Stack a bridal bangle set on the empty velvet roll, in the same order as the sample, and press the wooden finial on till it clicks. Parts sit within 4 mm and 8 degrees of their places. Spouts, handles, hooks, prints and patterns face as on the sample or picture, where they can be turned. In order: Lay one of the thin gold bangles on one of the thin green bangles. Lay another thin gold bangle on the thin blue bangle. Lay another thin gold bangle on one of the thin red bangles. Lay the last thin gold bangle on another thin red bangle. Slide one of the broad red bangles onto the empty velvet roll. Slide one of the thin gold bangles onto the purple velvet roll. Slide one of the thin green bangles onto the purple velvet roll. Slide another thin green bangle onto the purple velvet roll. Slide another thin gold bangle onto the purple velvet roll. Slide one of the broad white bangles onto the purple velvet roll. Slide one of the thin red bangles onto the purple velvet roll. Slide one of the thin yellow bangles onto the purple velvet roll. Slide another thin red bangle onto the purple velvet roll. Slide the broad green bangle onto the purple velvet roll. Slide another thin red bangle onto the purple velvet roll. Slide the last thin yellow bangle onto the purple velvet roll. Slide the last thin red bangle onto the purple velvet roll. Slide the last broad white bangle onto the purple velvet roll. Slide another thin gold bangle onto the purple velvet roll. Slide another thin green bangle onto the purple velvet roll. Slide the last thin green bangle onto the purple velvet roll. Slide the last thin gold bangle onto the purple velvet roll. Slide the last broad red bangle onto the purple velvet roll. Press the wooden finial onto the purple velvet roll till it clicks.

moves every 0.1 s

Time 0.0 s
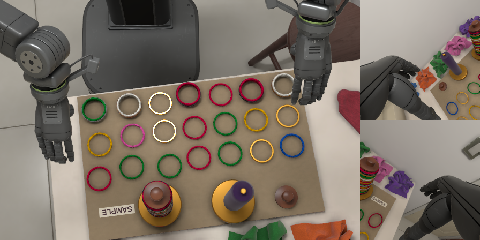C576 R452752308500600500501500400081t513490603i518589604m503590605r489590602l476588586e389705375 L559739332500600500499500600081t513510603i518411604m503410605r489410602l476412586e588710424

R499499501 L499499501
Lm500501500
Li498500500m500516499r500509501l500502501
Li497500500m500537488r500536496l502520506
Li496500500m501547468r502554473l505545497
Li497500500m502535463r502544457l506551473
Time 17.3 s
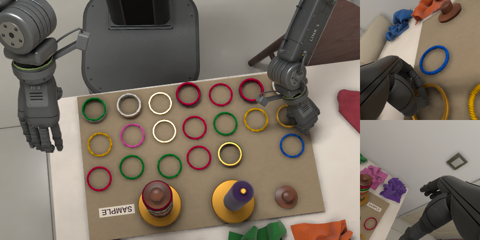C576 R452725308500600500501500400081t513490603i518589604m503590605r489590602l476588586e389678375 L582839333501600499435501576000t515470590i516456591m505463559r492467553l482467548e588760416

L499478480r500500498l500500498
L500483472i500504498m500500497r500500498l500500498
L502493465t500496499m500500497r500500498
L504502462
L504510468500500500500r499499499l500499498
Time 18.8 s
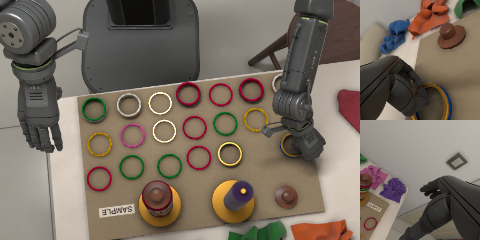C576 R452725308500600500501500400081t513490603i518589604m503590605r489590602l476588586e389678375 L583839314501600500435501576000t514470591i516456592m505463554r492465549l482466544e579766402

Lt500502500i500498500
L499498501t500503500i499497500
L499495501t500505500i499492500m500500501r500500501l500500501
L496489501t500508501i499488500m500500504r500500503
L491483502500501500500t500505500i499491500m500500505l500501504
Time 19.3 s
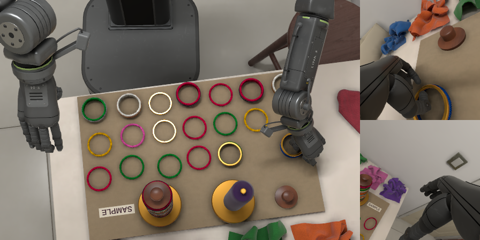C576 R452725308500600500501500400081t513490603i518589604m503590605r489590602l476588586e389678375 L583837314501600500435501576011t514477591i515445592m505463557r492466550l482466545e580765403

L478481503500504500500m500500505
L465484504500508500500m500500504r500500502l500500503e503496501
L451491504500512500500l500500501e499500499
L443498505500516500500r500500502l500500501e495504497
L439502505500518500500m500500501l500500501
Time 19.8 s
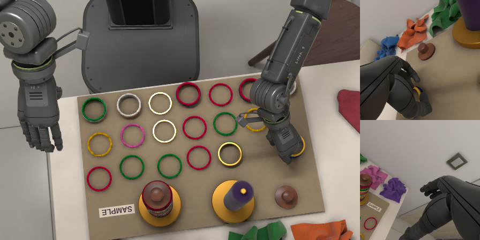C576 R452725308500600500501500400081t513490603i518589604m503590605r489590602l476588586e389677375 L564832316501600499448501586013t514478591i514443592m505463562r492466553l482467548e581764403

L439504506500520500500r500500502
L441503506500520501500
L442503506500521501500l501501501
L444501505500521500500r500500501
L444501505500521500500
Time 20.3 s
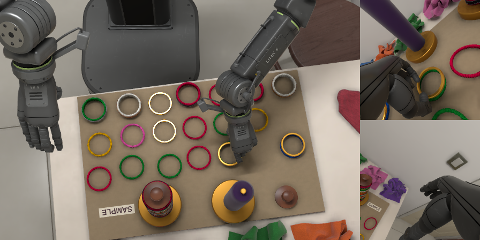C576 R452725308500600500501500400081t513490603i518589604m503590605r489590602l476588586e389677375 L538834318501600499478501598013t514478591i514443592m505463562r492466555l482467550e576769401

L444499505500521500500e487506487
L442499506500521501500e486506485
L441498506500521501500e483506484
L440499506500520500500e479508483
L439501506500518500500
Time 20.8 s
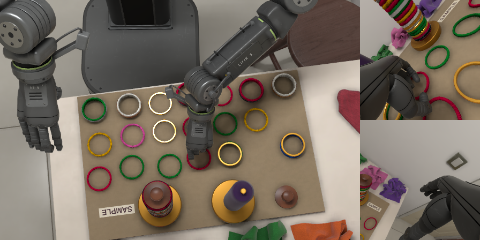C576 R452725308500600500501500400081t513490603i518589604m503590605r489590602l476588586e389678375 L511834320501600499510501599013t514478591i514443592m505463562r492466555l482467550e569772395

L442503505500516500500
L453509505500512501500
L466512504500508500500
L481510503500504500500
hold
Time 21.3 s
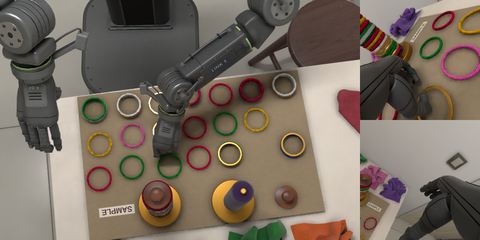C576 R452725308500600500501500400081t513490603i518589604m503590605r489590602l476588586e389678375 L494838322501600499525500597013t514478591i514443592m505463562r492466555l482467550e558777391

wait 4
L501500501
hold
hold
hold
L500506500t500497500i500503500
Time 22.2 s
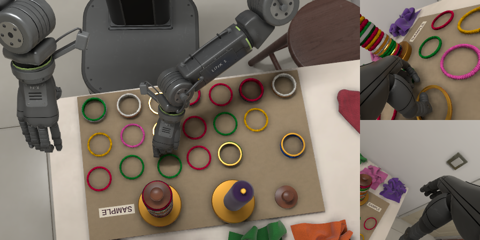C576 R452725308500600500501500400081t513490603i518589604m503590605r489590602l476588586e389678375 L494838322500600499525500597013t514478591i514443592m505463562r492466555l482467550e558777391

L500511500t500495500i500505500
L500510501
Li500505500
Li500505500
Lt500498500
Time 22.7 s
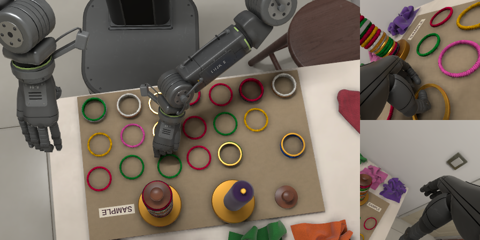C576 R452725308500600500501500400081t513490603i518589604m503590605r489590602l476588586e389678375 L494841322500600499525501597005t514474591i515449591m505463562r492466555l482467550e557778391

Lt500498500i500505500
Lt500497500i500504501
Li500504501
Lt500496500i500504500
Lt500496500i500505500
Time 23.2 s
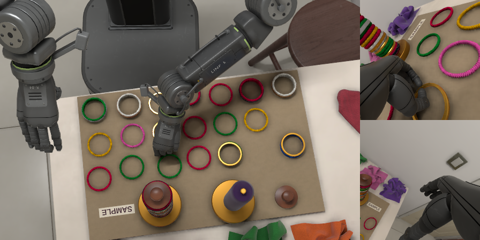C576 R452725308500600500501500400081t513490603i518589604m503590605r489590602l476588586e389678375 L494841321500600499525501597000t514471591i516454591m505463562r492466555l482467550e557778391

L500501502t500496500
L500500502t500500499i500501500
L501498502t501498498i501503498m500500498r500500499l500500499
L505489503500501500500t501497498m500500497r500500497l500500498
L511481504t501495498i501504498
